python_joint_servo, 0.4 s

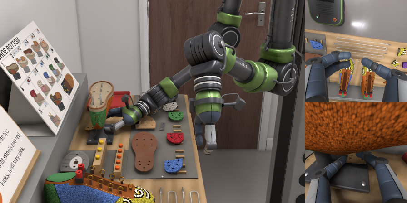R joints -19 6 54 114 -29 -34, 619 -17 28, 97 9 -23, 13 -98 17, 33, tips 0 -31 145, 12 8 146, -12 30 147. L joints 42 -8 129 -30 -93 -139, 301 488 213, 0 0 -100, -3 100 0, 22, tips 0 20 130, 12 -19 131, -12 -19 131. Torso joints 780. Base. Camera 424 1307 710, 0 -91 -41, -100 0 -1
right.servo_j([-0.335, 0.098, 0.937, 1.990, -0.502, -0.594])
right.gripper.move(0.033)
right.move_thumb(0.000, -0.031, 0.145)
right.move_index(0.012, 0.008, 0.146)
right.move_middle(-0.012, 0.030, 0.147)
left.servo_j([0.726, -0.141, 2.259, -0.516, -1.622, -2.423])
left.gripper.move(0.022)
left.move_thumb(0.000, 0.020, 0.130)
left.move_index(0.012, -0.019, 0.131)
left.move_middle(-0.012, -0.019, 0.131)
torso.move(0.780)
base.move(0.000, 0.000, 0.000)

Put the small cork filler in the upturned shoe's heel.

right.servo_j([-0.361, -0.011, 1.099, 1.926, -0.462, -0.509])
right.gripper.move(0.011)
right.move_thumb(0.000, -0.016, 0.141)
right.move_index(0.012, -0.003, 0.141)
right.move_middle(-0.012, 0.016, 0.143)
left.move_thumb(0.000, 0.021, 0.130)
left.move_index(0.012, -0.020, 0.131)
left.move_middle(-0.012, -0.020, 0.131)
